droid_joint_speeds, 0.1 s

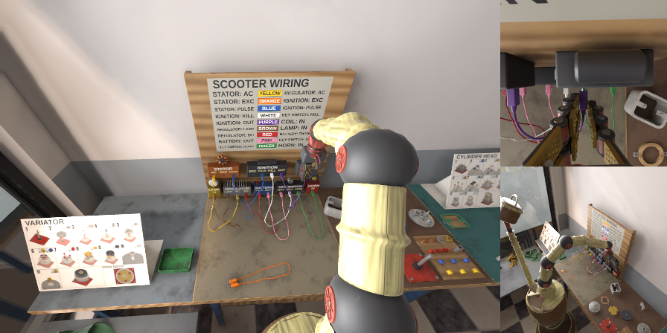R joints 25 16 21 81 3 52 -15, 640 -267 233, 18 -4 -98, -20 -98 0, 11. Torso joints 213. Base. Camera 59 166 864, 73 -20 -65, -27 -96 0

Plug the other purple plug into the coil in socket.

[-0.03, 0.14, -0.03, -0.15, 0.00, -0.02, 0.07, 1.00, 0.000, 0.000, 0.000, 0.00]
